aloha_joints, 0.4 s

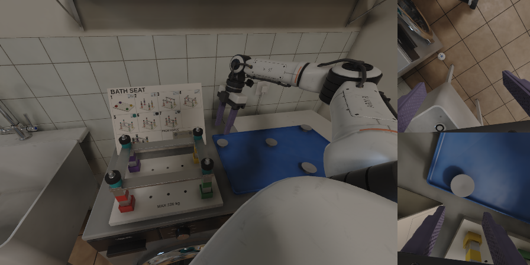R joints 120 77 -123 75 -72 84 107, 445 -532 129, 7 18 -98, -93 36 0, 62. L joints 118 52 -90 107 -67 105 -93, 400 240 286, 0 0 -100, -48 88 0, 128. Torso joints 387. Base. Head -46 37. Camera 131 -62 521, 56 -57 -60, -72 -70 0
[2.055, 0.912, -1.576, 1.869, -1.165, 1.836, -1.627, 1.00, 2.086, 1.349, -2.151, 1.318, -1.257, 1.469, 1.862, 0.49, 0.387, 0.000, 0.000, 0.000, -0.799, 0.648]

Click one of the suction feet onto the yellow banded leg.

[2.055, 0.912, -1.576, 1.869, -1.165, 1.836, -1.627, 1.00, 1.945, 1.345, -2.169, 1.244, -1.205, 1.332, 1.770, 0.49, 0.388, 0.000, 0.000, 0.000, -0.799, 0.648]
